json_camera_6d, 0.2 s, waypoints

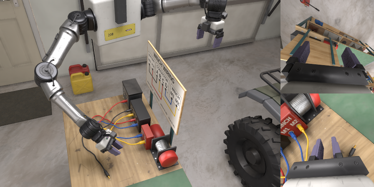R -109 273 1080, 72 64 28, -28 64 -72, 26. L 323 -254 1060, -2 76 64, 55 55 -63, 94. Base. Camera 1026, 1 -74 -67
{"right": {"position": [-0.109, 0.273, 1.080], "rotation": [0.636, -0.436, -0.636, -0.282, 0.636, -0.718], "gripper": 0.026}, "left": {"position": [0.323, -0.254, 1.060], "rotation": [0.835, -0.340, 0.433, 0.550, 0.547, -0.631], "gripper": 0.094}, "base": [0.000, 0.000, 0.000]}

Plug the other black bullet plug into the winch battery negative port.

{"right": {"position": [-0.122, 0.280, 1.071], "rotation": [0.601, -0.373, -0.707, -0.429, 0.597, -0.678], "gripper": 0.026}, "left": {"position": [0.323, -0.254, 1.060], "rotation": [0.835, -0.340, 0.432, 0.550, 0.547, -0.631], "gripper": 0.094}, "base": [0.000, 0.000, 0.000]}
